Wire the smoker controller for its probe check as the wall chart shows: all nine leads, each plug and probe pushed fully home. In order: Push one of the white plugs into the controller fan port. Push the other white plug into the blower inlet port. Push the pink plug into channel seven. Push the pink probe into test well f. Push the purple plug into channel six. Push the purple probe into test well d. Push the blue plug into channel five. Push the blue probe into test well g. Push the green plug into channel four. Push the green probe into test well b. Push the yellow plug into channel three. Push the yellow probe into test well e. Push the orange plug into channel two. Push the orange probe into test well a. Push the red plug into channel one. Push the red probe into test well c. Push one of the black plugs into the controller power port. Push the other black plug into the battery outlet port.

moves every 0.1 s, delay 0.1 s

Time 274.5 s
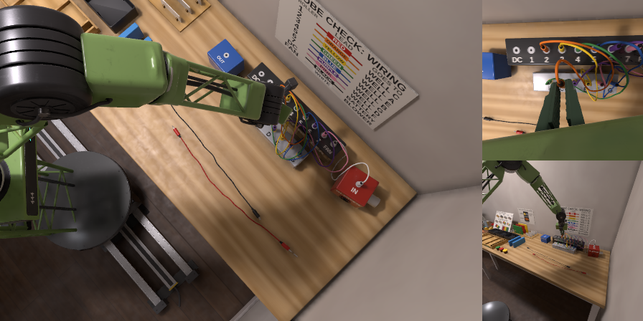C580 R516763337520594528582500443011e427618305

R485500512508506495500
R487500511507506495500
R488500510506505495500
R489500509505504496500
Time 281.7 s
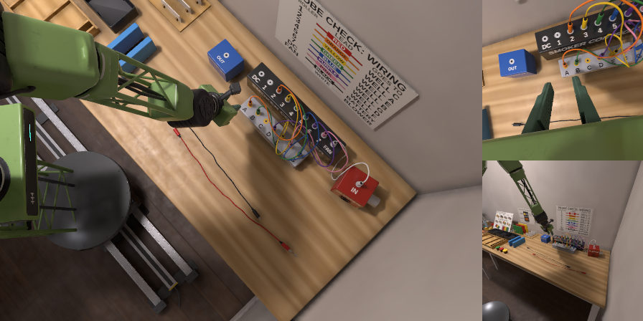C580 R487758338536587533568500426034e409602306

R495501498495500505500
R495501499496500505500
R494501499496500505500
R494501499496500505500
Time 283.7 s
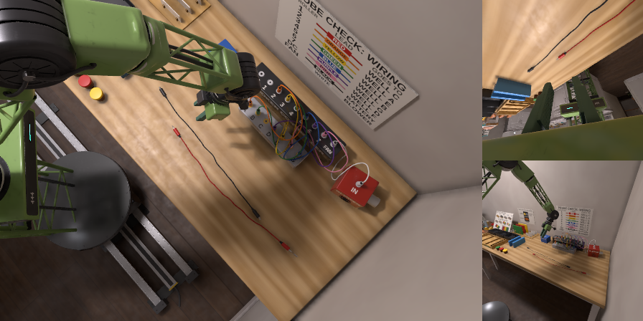C580 R457758330437577500500500400034e428621311

R469505496506543521500
R472514495506543512500
R475523495504540505500
R479532495502535501500
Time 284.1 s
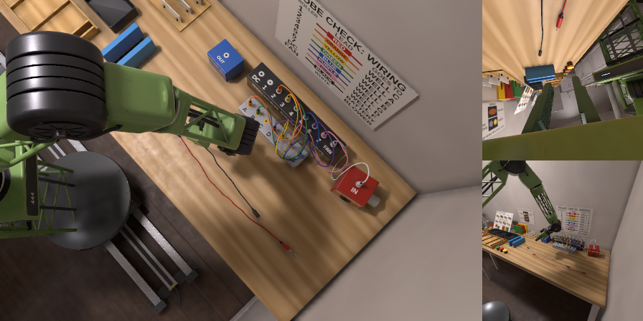C580 R444762327434558547442499419034e433623292

R485538496501526500500
R491538497500516500500
R497536499500507499500
R499532500
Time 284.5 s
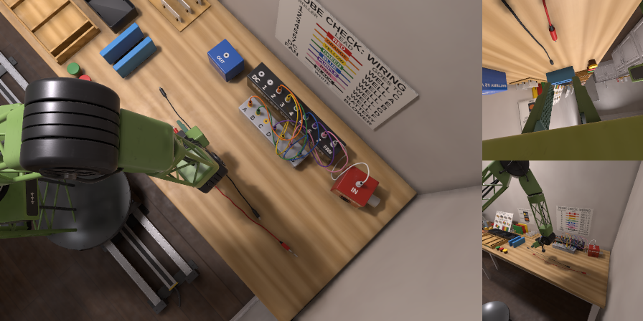C580 R438778326452557566419499442034e440632284

R500525500500501500500
R500519500
R500511500
R500505500
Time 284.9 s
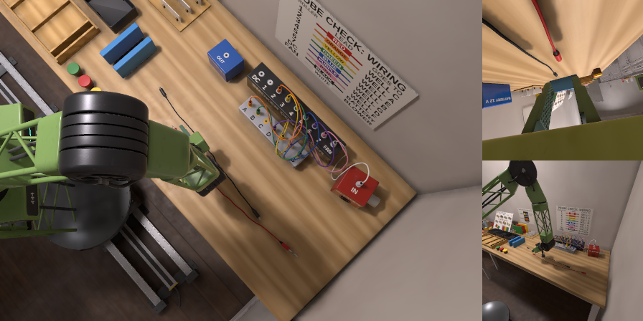C580 R438788326453557567418500443034e445639284

hold
R500500500
hold
hold
hold
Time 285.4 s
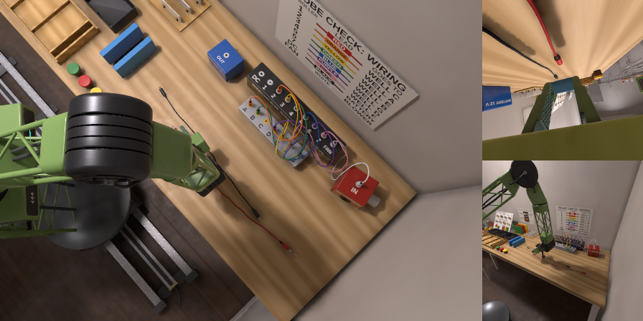C580 R438789326453557567418500443034e446639284

R499503501500500500488
R498506503
R495512507
R493517509
R495520507
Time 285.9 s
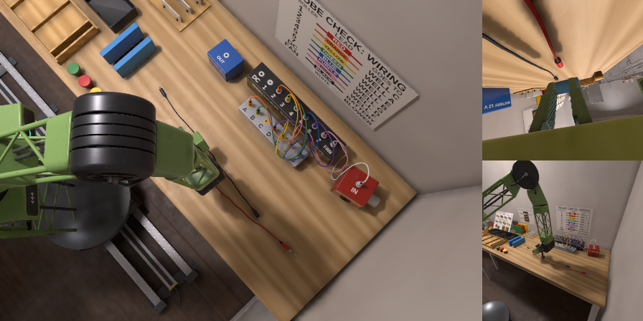C580 R437793328453557567418500443022e448643286

R498519504500500499500
R499515502
R499511501
R500507500
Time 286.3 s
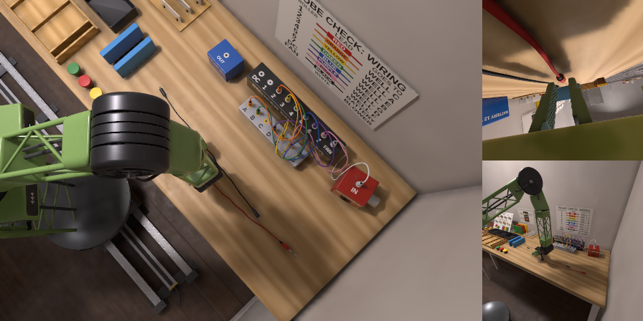C580 R436800330453558567418500442022e452649287

R500503500500500500478
hold
R499502501
hold
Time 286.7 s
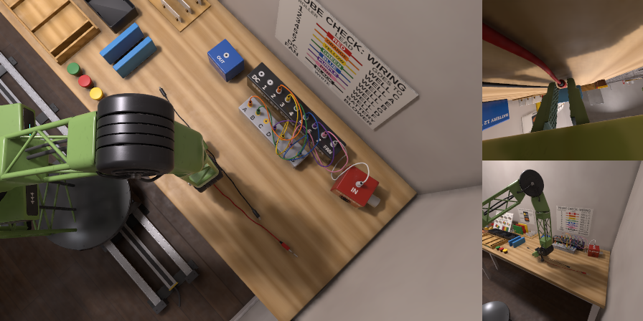C580 R436801330453558567418500442012e452650287

hold
R500501501
hold
hold
hold
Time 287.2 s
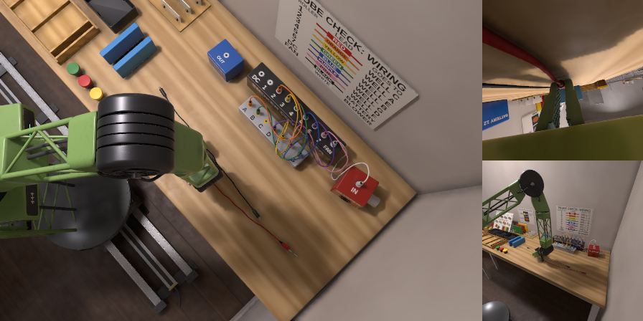C580 R435801330453558567418500442011e452650287

R500497501
R500492501
R501479501499500500500
R505467502498499499500
R514459506493495495500
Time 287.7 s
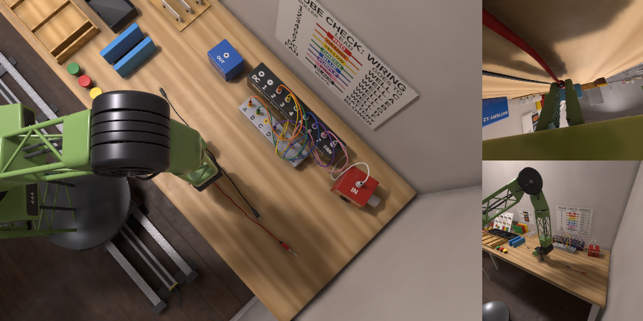C580 R436795330453558566418500442011e447642288

R526456510488492490500
R539456516483488485500
R550457519479485481500
R555459522478484478500
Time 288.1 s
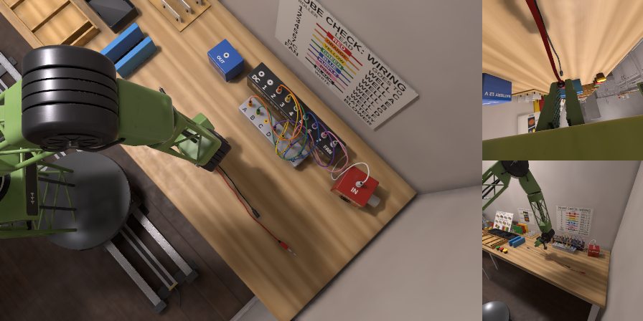C580 R449776335457577546427500431011e428619303

R556459522480484476500
R556464521482484474500
R555470521483484474500
R553478521485485474500
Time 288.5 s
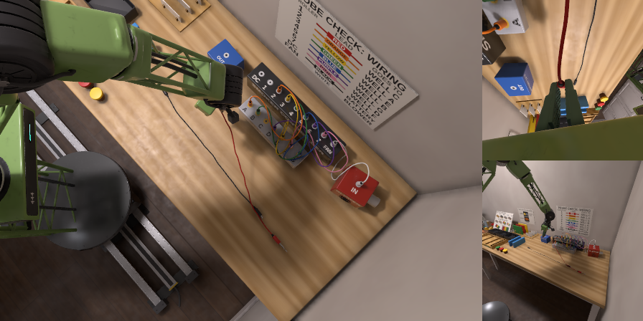C580 R473760344481597513446500416011e414608317

R549488519487487475500
R545496517489487477500
R539499516492488479500
R533500514494490482500
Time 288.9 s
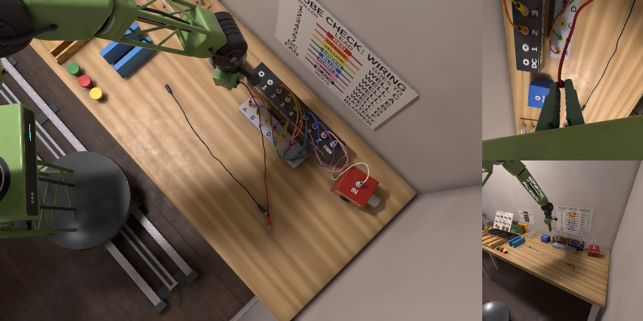C580 R493755352514599494464500407011e410609327

R530501512495491483500
R527502510496492485500
R523502509497493487500
R521501508497494488500
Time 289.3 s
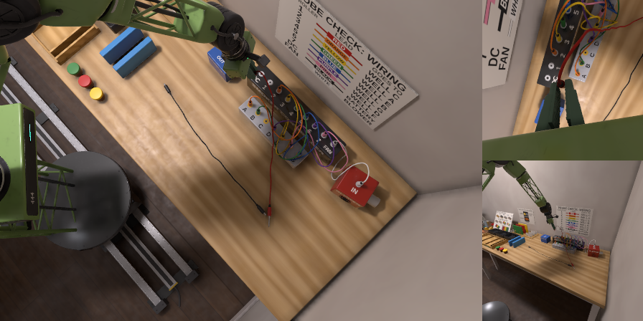C580 R506754357537592491476500403011e411611332

R520503507498495489500
R518506507498495490500
R516508506498495491500
R513514506499496493500
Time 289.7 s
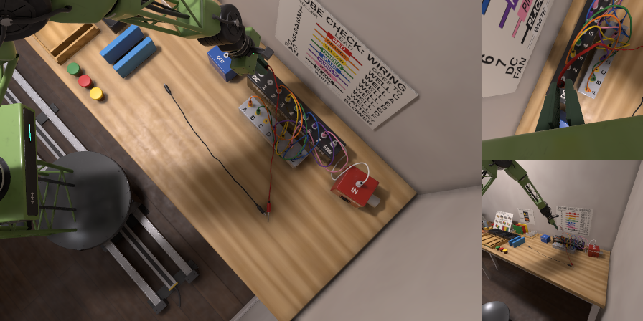C580 R514755360552585491484500401011e414614335

R508522504500497495500
R504529502
R502531500
R501527499
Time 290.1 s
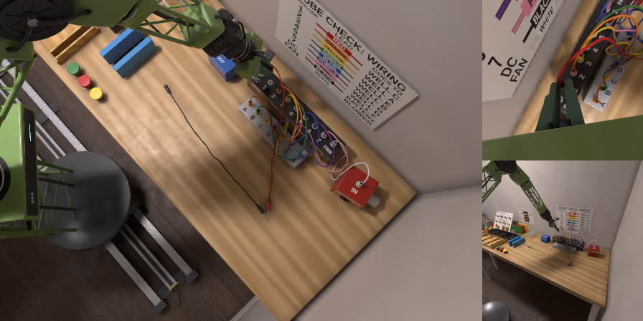C580 R517766362557582493487500401011e420622338

R500522499
R500514500
R500508500
R500503500
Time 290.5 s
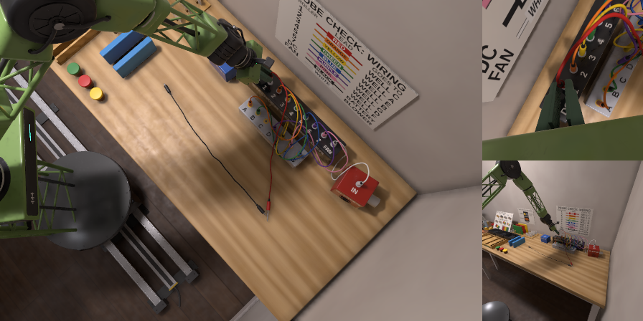C580 R517774362557582493487500401011e423626339

hold
hold
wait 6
R500500500499500499500
R500501500
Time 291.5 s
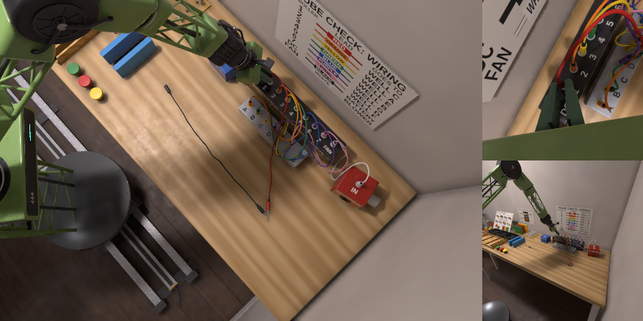C580 R517774362557582493487500401011e423626340

R500503500500500499500
R501505500
R500508500500500499500
R500511500
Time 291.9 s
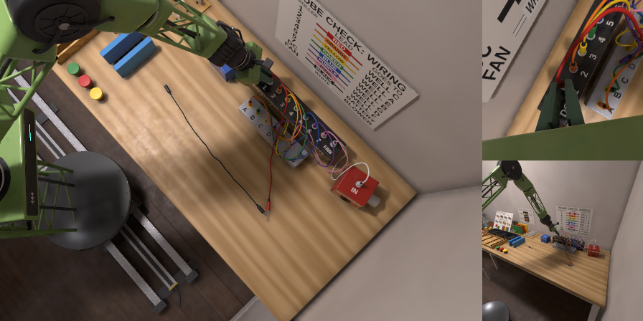C580 R518776362558581492487500401011e424628340

R500512500
R500513500
R500514500
hold
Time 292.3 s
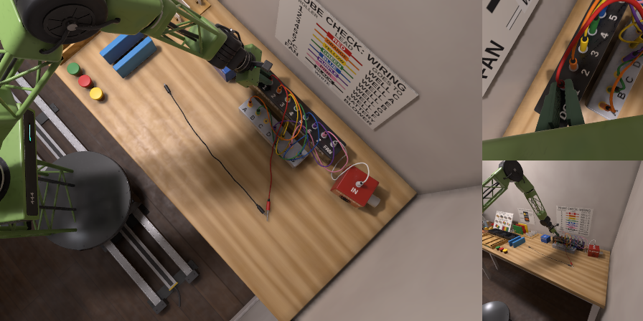C580 R517779362560580492487500401011e426630342

R500508500
R500508500
hold
R500505500
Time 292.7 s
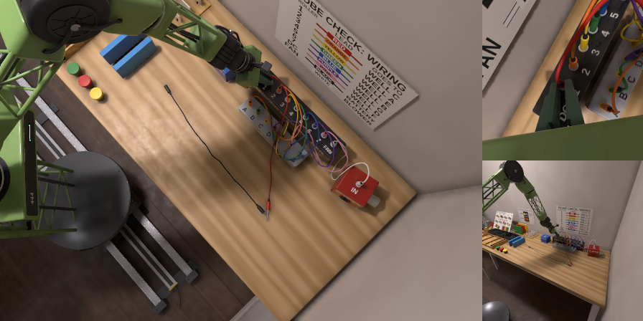C580 R518780362560580492487500401010e426631342

R500503500
R500501500
R500498500
hold
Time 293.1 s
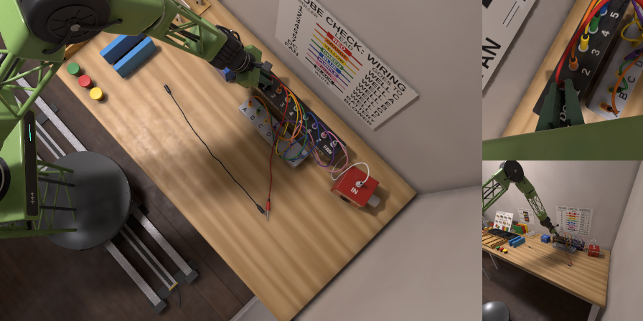C580 R518780362559580492487500401011e426630341

hold
R500498500500500500513
hold
hold
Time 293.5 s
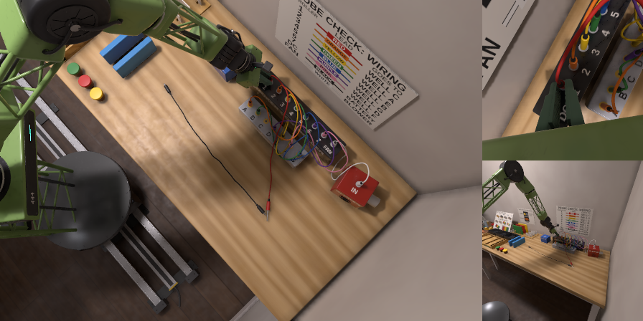C580 R518780362558581492487500401011e426630341

hold
hold
hold
R500500500
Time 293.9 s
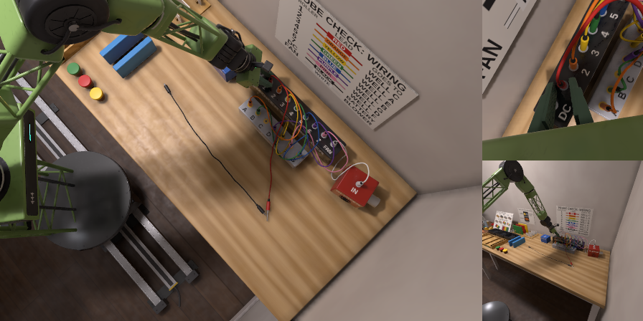C580 R518779362559581492487500401024e426630341

R498497500
R495492501
R489483501
R484474502
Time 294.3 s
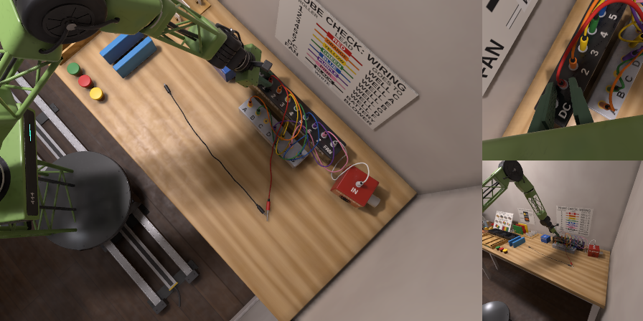C580 R516777362559581492487500401024e423626341

R481467502
R480467502
R483473499500500501500
R488480496500500503510
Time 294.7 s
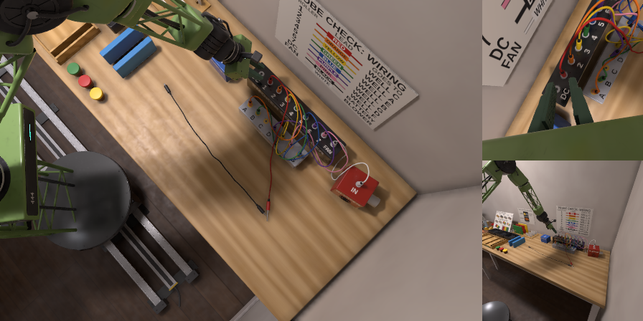C580 R508763363559581492487500401024e413615339

R493489492500500506500
R497494489501500507500
R500498487501500508500
R501500487501500508500
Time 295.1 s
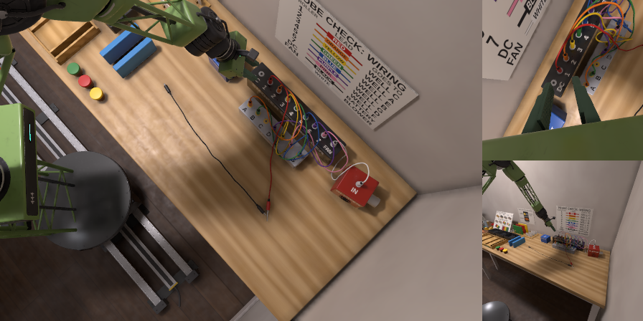C580 R505759359552585493487500401034e411612334

R501500488501500507500
R501500487501500507500
R501500486501499508500
R501500486500499509500
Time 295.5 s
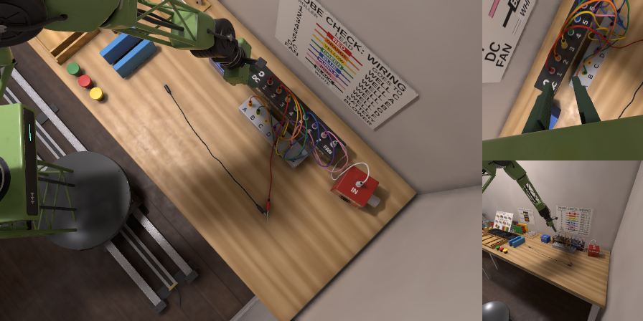C580 R506759353542591494487500401034e413611329

R501500485500498509500
R501501484501497509500
R501501481501496511500
R501501478501494513500
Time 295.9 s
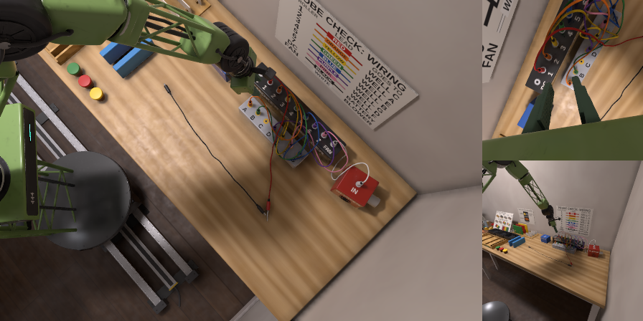C580 R506759346530595496491499400034e416612322

R502501475500490515500
R502500471500486518500
R502501466498482521500
R502500459496477524500
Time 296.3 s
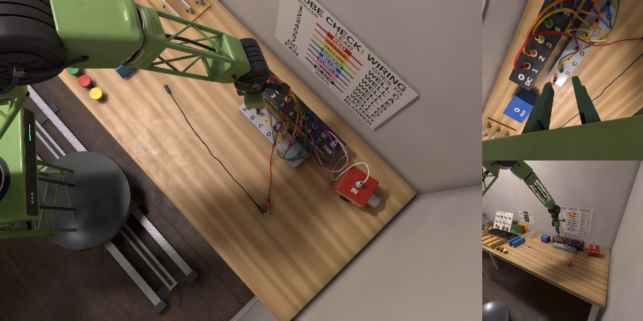C580 R507759335506600500508499400034e424617313

R502500454493474526500
R504500450490471527500
R504500447486469528500
R504501443481468527500
